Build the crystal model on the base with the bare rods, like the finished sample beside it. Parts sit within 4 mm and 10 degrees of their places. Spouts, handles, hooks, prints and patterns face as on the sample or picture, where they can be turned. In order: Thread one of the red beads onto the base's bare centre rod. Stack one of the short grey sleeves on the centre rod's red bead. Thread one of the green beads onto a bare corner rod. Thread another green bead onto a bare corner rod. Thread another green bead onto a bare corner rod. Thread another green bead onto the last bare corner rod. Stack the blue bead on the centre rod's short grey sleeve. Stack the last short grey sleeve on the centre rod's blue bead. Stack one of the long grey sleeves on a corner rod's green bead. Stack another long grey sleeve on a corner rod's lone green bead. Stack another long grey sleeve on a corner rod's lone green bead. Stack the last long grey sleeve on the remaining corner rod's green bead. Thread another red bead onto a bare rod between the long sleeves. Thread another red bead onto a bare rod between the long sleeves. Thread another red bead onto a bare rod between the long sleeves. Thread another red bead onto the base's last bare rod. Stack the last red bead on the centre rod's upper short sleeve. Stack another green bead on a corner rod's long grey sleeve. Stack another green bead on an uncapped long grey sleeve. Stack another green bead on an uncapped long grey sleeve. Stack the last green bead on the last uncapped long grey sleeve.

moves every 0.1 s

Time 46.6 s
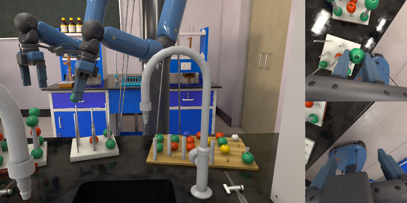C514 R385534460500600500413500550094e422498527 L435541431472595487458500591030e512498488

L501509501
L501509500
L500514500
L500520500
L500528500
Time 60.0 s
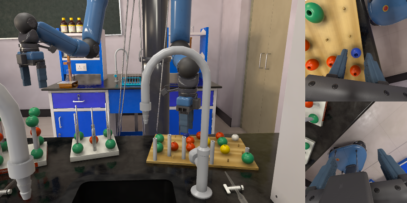C514 R385534460500600500413500550094e422498527 L532575441500600500547500588039e533501520

L500518500500500500481
L500512500
L500506500
L500502500
hold
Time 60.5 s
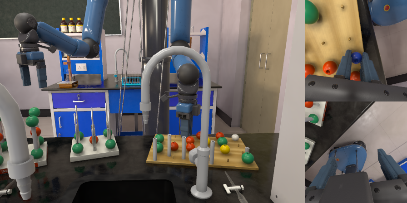C514 R385534460500600500413500550094e422498527 L532579441500600500547500588023e533501519

hold
L500500501500500500496
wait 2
L500494500
L499485500
L493475498
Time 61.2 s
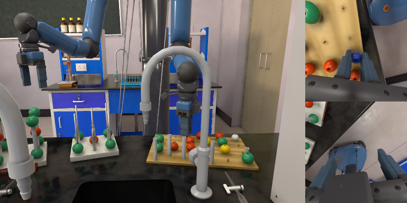C514 R385534460500600500413500550094e422498527 L532576442500600500547500588022e533501520

L486468496
L473466493
L462469491
L456473489
L453477488
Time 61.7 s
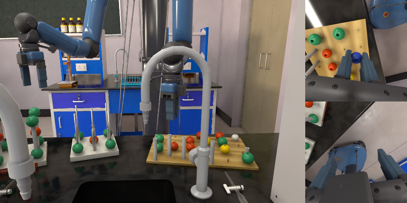C514 R385534460500600500413500550094e422498527 L518561438501600499547500588022e535501515

L451480488
L450483488
L449484488
L449485488
L449486488
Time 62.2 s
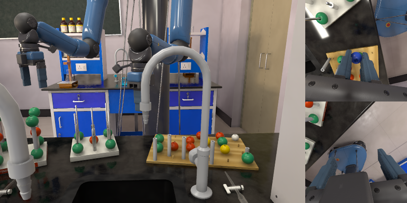C514 R385534460500600500413500550094e422498527 L488550431501600500547500588022e529501499

L449487488
L449488487
L450489488
L452490489500500501500
L456491490
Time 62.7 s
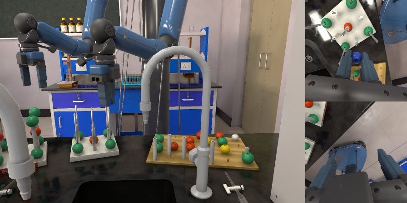C514 R385534460500600500413500550094e422498527 L460543424501600500547500588022e513497483

L468493492
L481496495
L491498498
hold
hold
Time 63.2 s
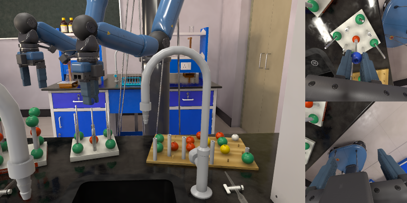C514 R385534460500600500413500550094e422498527 L450542422500600500547500588022e506493478

hold
L501504500
L501508500
L500509500
L500508500
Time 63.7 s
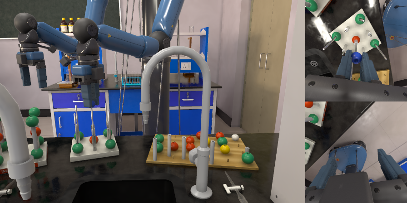C514 R385534460500600500413500550094e422498527 L450544422500600500547500588022e506494479

L500510500
L501513500
L501522500
L500529500
L500529500
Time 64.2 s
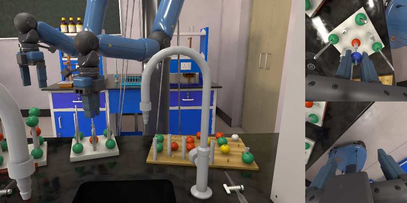C514 R385534460500600500413500550094e422498527 L450553422500600500547500588023e506494479

L500525500
L500517500
L500509500500500500511
L500504500
hold
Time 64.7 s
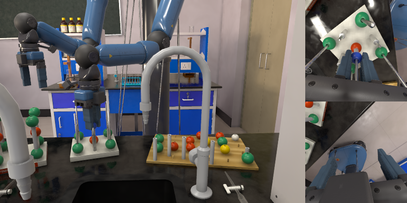C514 R385534460500600500413500550094e422498527 L450563422500600500547500588027e506493478

hold
hold
hold
L500492501
L500484501
